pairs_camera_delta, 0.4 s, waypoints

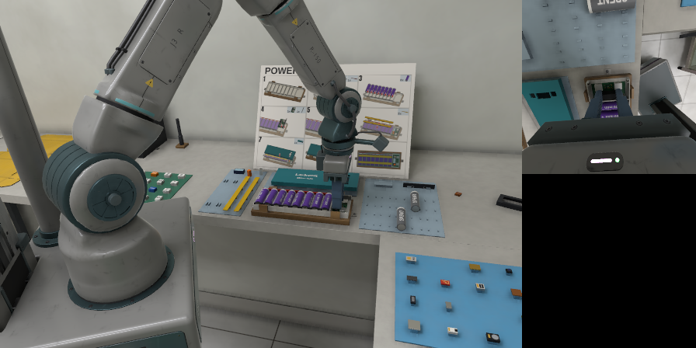R 173 57 882, 8 89 45, -29 46 -84, 24. Base. Camera 501, -8 -89 -46

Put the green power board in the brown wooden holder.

position x=+0 y=+1 z=+1 grip=+15 | base forward=+0 left=+0 turn_left=+0.0
